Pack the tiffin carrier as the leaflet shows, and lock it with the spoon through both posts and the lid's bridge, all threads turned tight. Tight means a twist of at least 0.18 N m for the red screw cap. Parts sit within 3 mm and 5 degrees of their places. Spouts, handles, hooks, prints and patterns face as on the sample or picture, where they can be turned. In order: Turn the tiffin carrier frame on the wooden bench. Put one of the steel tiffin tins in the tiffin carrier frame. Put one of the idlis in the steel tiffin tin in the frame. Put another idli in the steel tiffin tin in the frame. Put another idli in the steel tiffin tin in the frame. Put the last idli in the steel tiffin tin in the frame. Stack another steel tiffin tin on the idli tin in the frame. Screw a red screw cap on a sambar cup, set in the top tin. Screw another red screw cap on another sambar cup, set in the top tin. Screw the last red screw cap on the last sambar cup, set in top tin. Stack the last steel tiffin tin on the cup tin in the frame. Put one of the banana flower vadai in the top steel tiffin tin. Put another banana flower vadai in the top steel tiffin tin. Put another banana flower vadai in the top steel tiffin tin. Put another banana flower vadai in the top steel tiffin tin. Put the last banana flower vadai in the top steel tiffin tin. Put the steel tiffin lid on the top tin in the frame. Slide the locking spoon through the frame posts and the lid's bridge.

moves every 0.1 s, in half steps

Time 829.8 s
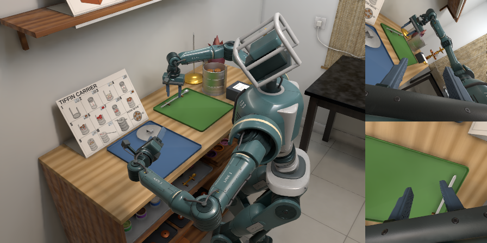C535 R484732649498600505402497517051e557673658 L473699521528500596568429479068e514699420

R439526415496528501500
R438526414496528501500
R441524414497528500500
R440526413497528500500
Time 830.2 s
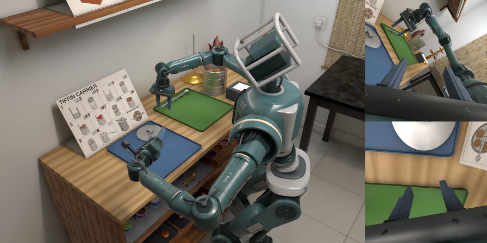C535 R470738628499600503408498540051e541675648 L473699521528500596568429479068e514699420

R438526414497530500500
R439526415497530500500
R446524420497526500500
R455520436500520500500
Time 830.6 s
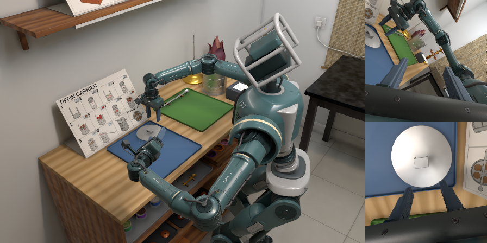C535 R457744610500600501419499558051e528679632 L472699521528500596568429479068e514699420

R469514456500514500500
R483506478
R495502494498502501500
hold
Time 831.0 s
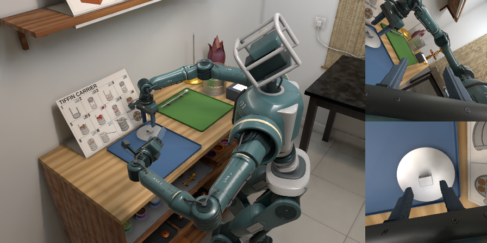C535 R452745604500600501423500564051e524681624 L473699521529499596568429479068e514699420

R501500502
R500502500
R500514500500504500500
R500530500500508500500
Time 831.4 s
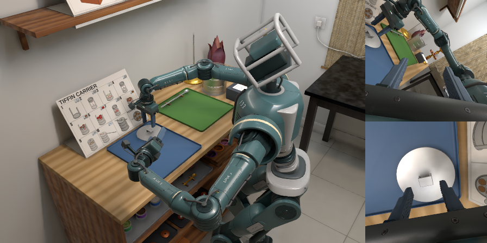C535 R453747604500600501424500565051e524682625 L473699521528499596568429479068e514699420

R500540500500508500500
R500542500
R503534500
R500524500
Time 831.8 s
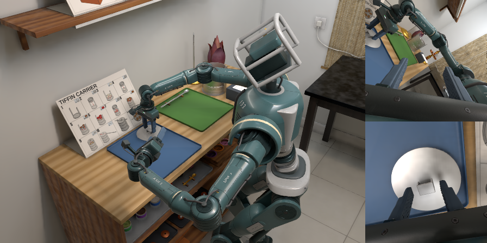C535 R453754604500600501426500567051e523686624 L473699521528499596568429479068e514699420

R500516500
R500516500
hold
hold
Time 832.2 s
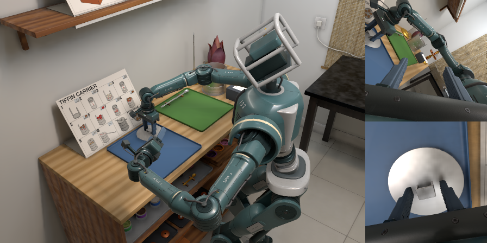C535 R453758604500600501426500567051e523688623 L473699521528499596568429479068e514699420

hold
R500500500500500500460
R500500500500500500460
R500500500500500500460
R500500500500500500460
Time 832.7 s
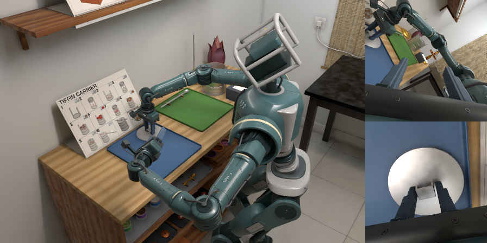C535 R453758604500600501426499567036e523688623 L473699521528499596568429479068e514699420

hold
hold
R502488503500502500500
R507466509500504500500
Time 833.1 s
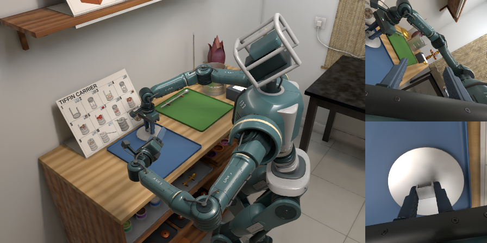C535 R453758604500600501426500567030e523687624 L473699521528499596568429479068e514699420

R521446527501510502500
R542440551500518500500
R557444570499524498500
R566450578499528498500e564458579
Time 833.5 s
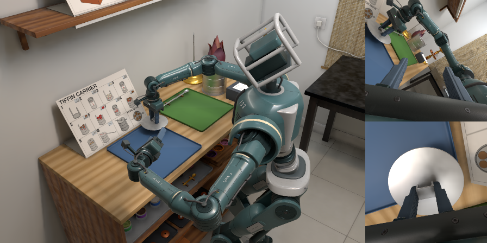C535 R459747612500600501433499574030e531680637 L472699521529499596568429479068e514699420

R568456581500530500500e572462576
R569462583500530500500
R568466584500530497500
R569466586500530497500
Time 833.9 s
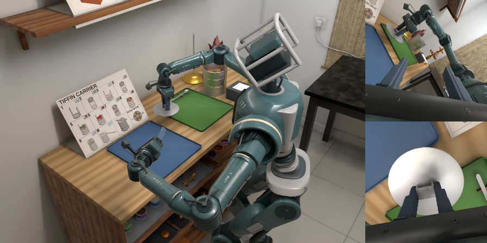C535 R476737631500600501454499589030e547674652 L472699521529499596568429479068e514699420

R569466583500530500500
R569466583500530500500
R571466585500530500500
R567468583500528500500
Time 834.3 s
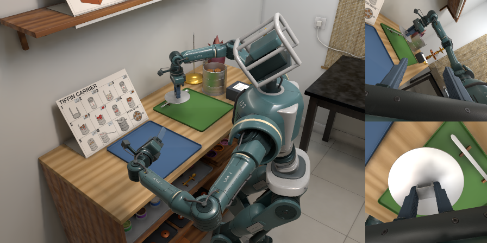C535 R489731647500600500472500596030e564672662 L473699521529499596568429479068e514699420

R567468583502530499500
R569466583500530497500
R569466586499530498500
R569466586500530500500e564498511
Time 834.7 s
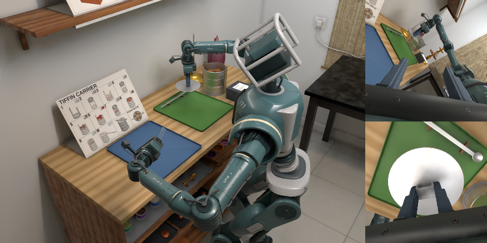C535 R505723667500600500496500600030e580673666 L473699521529499596568429479068e514699420

R568466584500530500500
R569466583500530500500
R569468583502530499500
R568468584502530499500
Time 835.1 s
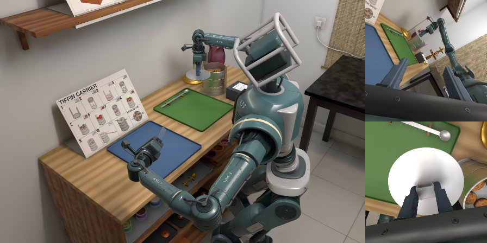C535 R519717683500600499516501599030e592673668 L473699521528499596568429479068e514699420

R567468583500528500500
R571470585500530500500
R569472583502530499500
R568476584502530499500
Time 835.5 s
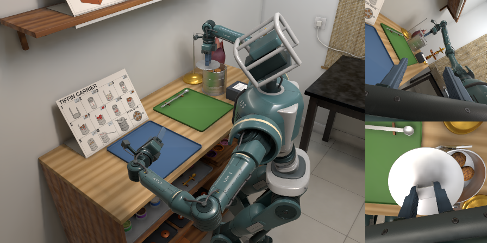C535 R535710703500600499540500592030e598674668 L473699521528499596568429479068e514699420

R558488571502524499500
R541504549500518500500
R521510527500510500500
R507506512502504499500
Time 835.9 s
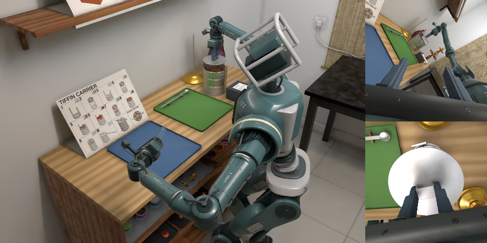C535 R545710714500600499553501585030e599675668 L473699521528499596568429479068e514699420

hold
hold
hold
R499514498
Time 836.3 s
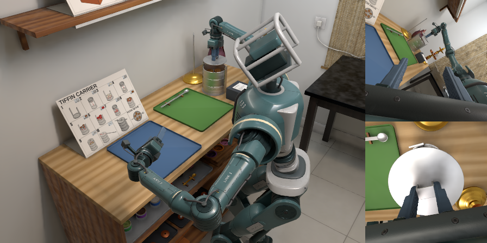C535 R545710715501600500553500585030e599675668 L473699521528499596568429479068e514699420

R499532498
R500540500
R500538500
R500530500
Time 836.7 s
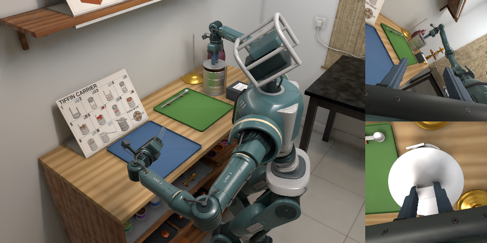C535 R544717715501600500553500585030e600677668 L473699521528499596568429479068e514699420

R502522499
R500516500
R500514500
hold
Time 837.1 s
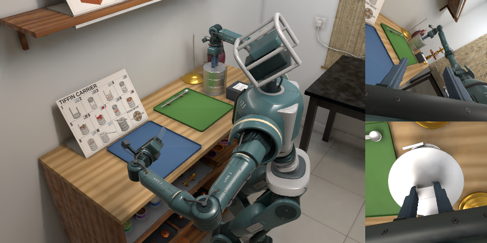C535 R545721715501600500553500585030e601678668 L473699521528499596568429479068e514699420

hold
hold
R500504500500500500514
hold
hold
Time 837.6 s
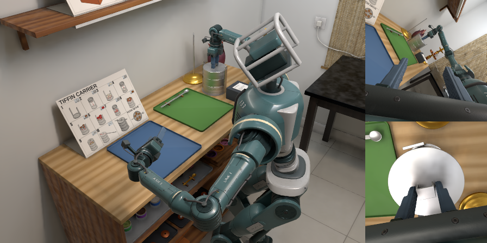C535 R544722715500600500553500585040e601678668 L473699521528499596568429479068e514699420

hold
R501488502
R500464500
R486446495502488499500e482478499
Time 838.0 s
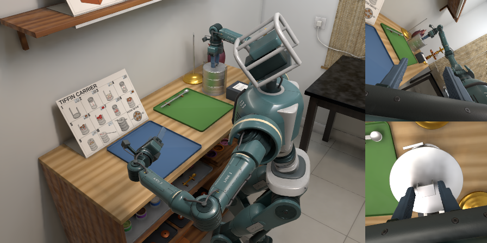C535 R545720715501600500553500585044e601677668 L473699521529499596568429479068e514699420

R466442489503472498500
R447462483504454495482
R430498478505440494500
R419528474504432492500
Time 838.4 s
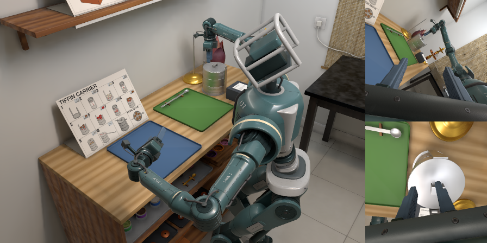C535 R536711712503600502530497595034e592672667 L473699521528499596568429479068e514699420

R418546475504432492500
R416556474504432492500
R419558474501432492500
R419562474500430490500
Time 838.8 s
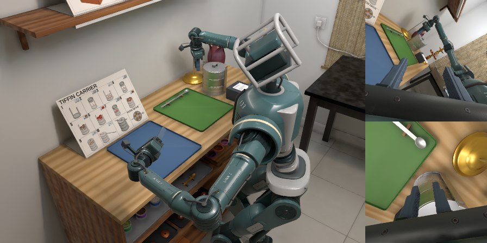C535 R517722706507599508473495596026e578673666 L473699521528500596568429479068e514699420

R418566475501430489500
R422570477501436489500
R430576478500442490500
R448574482499456493500
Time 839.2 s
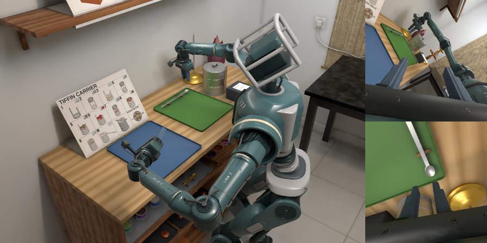C535 R500737701511599512432499573026e561678661 L472699521528500596568429479068e514699420

R470564490500474497500
R489540499502490499500
R497518500
hold
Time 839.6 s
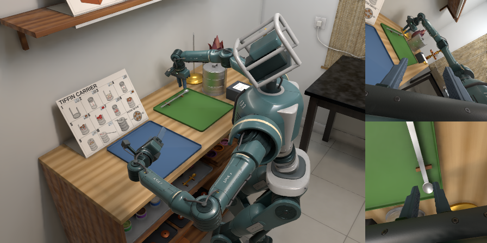C535 R496747700512598514423500564026e556682658 L473699521528500596568429479068e514699420

hold
hold
hold
R500516500
R500532500e494506499
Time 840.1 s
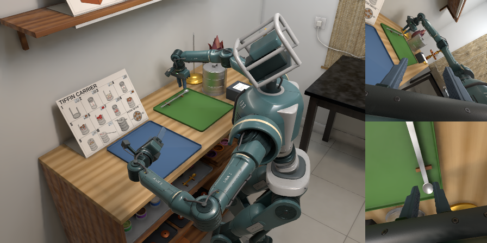C535 R496748700512598514423500564026e556683658 L473699521528499596568429479068e514699420

R500544500
R501542502
R501534502
R500524500
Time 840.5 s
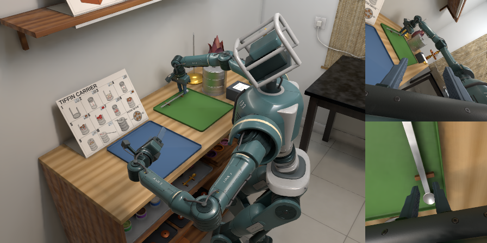C535 R496756700512598514423500564026e554686657 L473699521528499596568429479068e514699420

R499516498
R500514500
hold
R500502500
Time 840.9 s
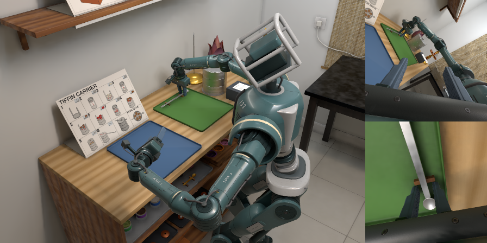C535 R496759700512598514423500564026e554687657 L473699521528499596568429479068e514699420

hold
R500500500500500500474
hold
hold
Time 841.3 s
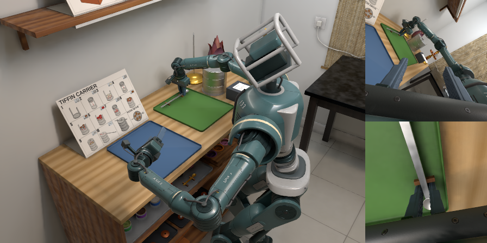C535 R496759700512598514423500564013e554687657 L473699521529499596568429479068e514699420

hold
hold
hold
R505490496
R511474491500504500500
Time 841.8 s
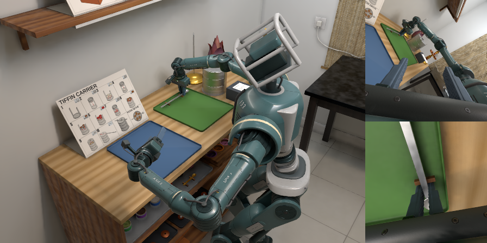C535 R496759700512598514423500564010e554687658 L473699521528499596568429479068e514699420

R525458480498514501500
R545452463497524502500
R560450451497532502500
R570452446498536501500
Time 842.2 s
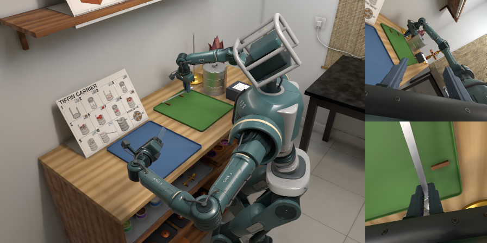C535 R505749693512599512434499575010e568680664 L473699521529499596568429479068e514699420

R573456441498538501500
R575458440497538500500
R573458438497538500500
R573458438497540500500
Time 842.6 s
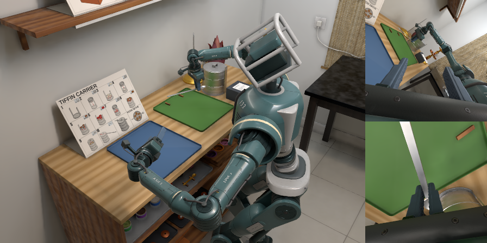C535 R520740680514599507457499590010e587678668 L473699521529499596568429479068e514699420

R575460440497540500500
R575460440499538498500
R575460440499538498500
R575458440499540498500
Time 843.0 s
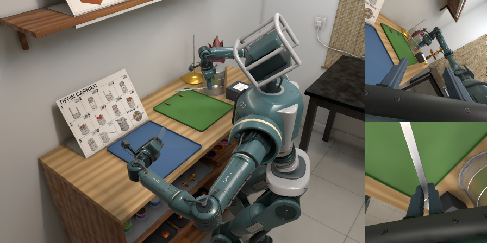C535 R536732667515599503484500599010e602680668 L472699521529499596568429479068e514699420

R575460440498540497500
R571462442499538496500
R559468452499530496500
R543476464499522498500
